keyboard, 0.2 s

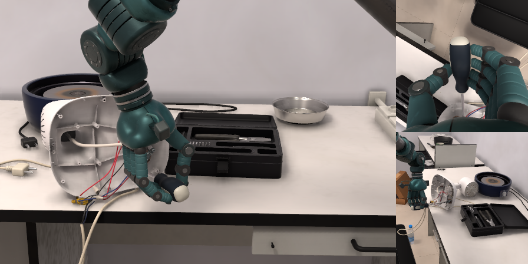R -42 420 948, 35 94 0, -85 32 -42, 24, tips 0 -23 145, 35 18 146, 12 20 146, -12 18 146, -35 16 146. Camera 510, 1 33 94, 100 -2 0

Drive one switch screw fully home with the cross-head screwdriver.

> w2 k1 j1 x15
